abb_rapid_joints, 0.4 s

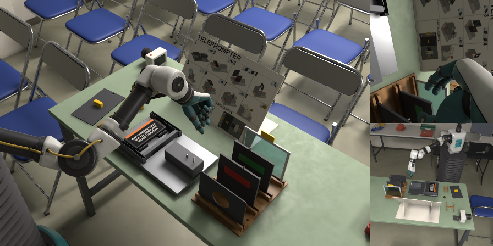R joints 34 66 77 46 -82 -38, 435 -716 235, -15 -54 -83, 96 13 -26, 36, tips 15 21 124, 24 72 125, 6 72 125, -10 41 66, -22 39 60. Torso joints 317. Base. Camera -368 -1005 1067, 66 29 -69, 40 -91 0
MoveAbsJ [34.4,66.0,76.5,45.7,-82.4,-37.6], vmax, fine, tool0;
g_MoveTo 36.1;
Set_thumb [14.8,21.2,123.9];
Set_index [23.5,72.1,125.4];
Set_middle [6.2,72.5,125.1];
Set_ring [-9.5,40.5,66.0];
Set_little [-21.6,38.9,59.9];
Set_torso [317.3];
Set_base [0.0,0.0,0.0];

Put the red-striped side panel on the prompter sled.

MoveAbsJ [20.4,70.2,75.0,33.8,-65.8,-20.0], vmax, fine, tool0;
g_MoveTo 36.2;
Set_thumb [14.8,21.6,123.8];
Set_index [23.6,71.4,125.1];
Set_middle [6.1,71.8,124.7];
Set_ring [-9.6,40.6,65.4];
Set_little [-21.2,39.5,59.3];
Set_base [0.1,0.1,0.0];
